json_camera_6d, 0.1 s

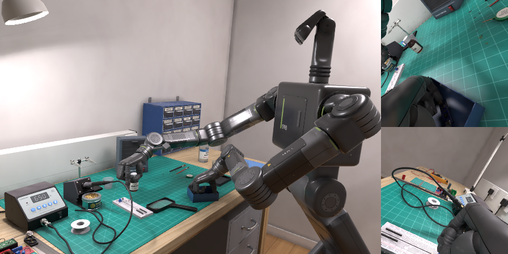R -232 223 1084, -11 96 -26, -61 -27 -74, 0, tips 24 47 82, 17 50 125, 6 44 79, -10 40 71, -22 38 65. L 49 292 1190, -8 99 13, 98 10 -19, 27, tips 17 -17 107, 16 -76 107, 6 -44 74, -10 -40 66, -22 -39 59. Camera 502, 7 -98 -18
{"right": {"position": [-0.232, 0.223, 1.084], "rotation": [0.781, -0.074, -0.620, -0.614, -0.273, -0.741], "gripper": 0.000, "thumb": [0.024, 0.047, 0.082], "index": [0.017, 0.050, 0.125], "middle": [0.006, 0.044, 0.079], "ring": [-0.010, 0.040, 0.071], "little": [-0.022, 0.038, 0.065]}, "left": {"position": [0.049, 0.292, 1.190], "rotation": [0.204, -0.107, 0.973, 0.976, 0.101, -0.194], "gripper": 0.027, "thumb": [0.017, -0.017, 0.107], "index": [0.016, -0.076, 0.107], "middle": [0.006, -0.044, 0.074], "ring": [-0.010, -0.040, 0.066], "little": [-0.022, -0.039, 0.059]}}

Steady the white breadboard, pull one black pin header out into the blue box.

{"right": {"position": [-0.232, 0.223, 1.084], "rotation": [0.781, -0.073, -0.620, -0.614, -0.272, -0.741], "gripper": 0.000, "thumb": [0.023, 0.046, 0.081], "index": [0.017, 0.046, 0.124], "middle": [0.006, 0.043, 0.074], "ring": [-0.010, 0.040, 0.066], "little": [-0.022, 0.038, 0.060]}, "left": {"position": [0.049, 0.289, 1.190], "rotation": [0.204, -0.107, 0.973, 0.976, 0.101, -0.194], "gripper": 0.027, "thumb": [0.017, -0.018, 0.107], "index": [0.016, -0.076, 0.107], "middle": [0.006, -0.044, 0.074], "ring": [-0.010, -0.040, 0.066], "little": [-0.022, -0.040, 0.059]}}
